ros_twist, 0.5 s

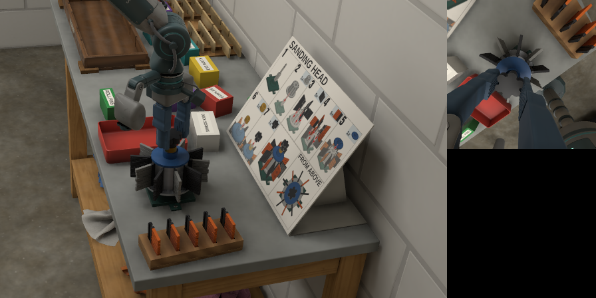R 634 -57 146, 0 1 -100, -85 -53 0, 41. Camera 291 -1296 993, 30 78 -55, 95 -31 8

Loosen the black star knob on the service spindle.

twist: {linear: {x: 0.022, y: -0.017, z: 0.001}, angular: {x: -0.01, y: 0.01, z: 1.32}}
gripper: {position: 0.032}
